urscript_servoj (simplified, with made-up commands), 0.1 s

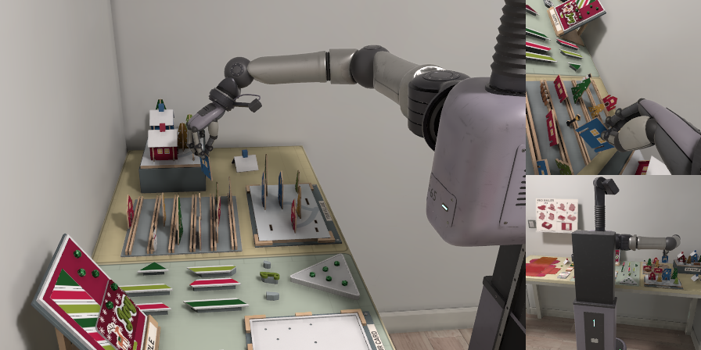R joints 83 90 91 78 -63 -54 -44, 465 -479 148, 1 0 -100, 92 39 1, 0, tips 13 34 104, 21 43 105, 5 43 105, -8 36 47. Torso joints 789. Base. Camera 451 622 614, -10 -90 -43, -99 11 1
servoj([1.4430, 1.5692, 1.5897, 1.3624, -1.1080, -0.9423, -0.7725])
rq_move(255)
set_thumb([0.013, 0.034, 0.104])
set_index([0.021, 0.043, 0.105])
set_middle([0.005, 0.043, 0.105])
set_ring([-0.008, 0.036, 0.047])
set_torso([0.789])
set_base([0.000, 0.000, 0.0000])

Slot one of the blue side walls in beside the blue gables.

servoj([1.4586, 1.6141, 1.5893, 1.3532, -0.9755, -1.0900, -1.0430])
set_thumb([0.018, 0.066, 0.085])
set_index([0.015, 0.028, 0.097])
set_middle([0.004, 0.028, 0.095])
set_ring([-0.008, 0.036, 0.048])
